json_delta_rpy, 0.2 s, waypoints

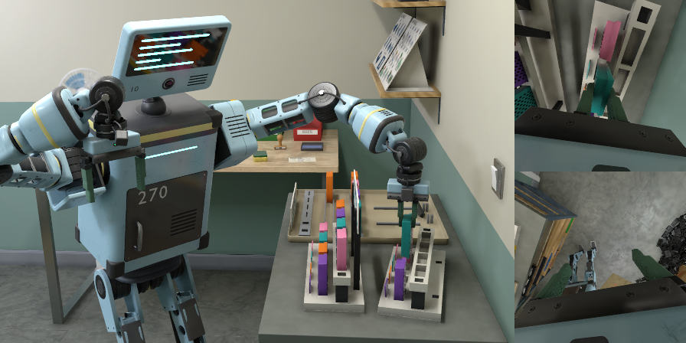R 380 -299 410, 0 -1 -100, 0 -100 1, 110. L 548 498 169, 0 1 -100, 84 55 0, 23. Base. Camera 1597 -899 833, -74 61 -28, 64 77 -3

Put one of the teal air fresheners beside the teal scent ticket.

{"right": {"position": {"x": 0.0, "y": -0.2, "z": 0.3}}, "left": {"position": {"x": 0.0, "y": 0.0, "z": -28.0}, "rotation": {"roll": 0.0, "pitch": -0.2, "yaw": 0.0}, "grip": 0.00}}
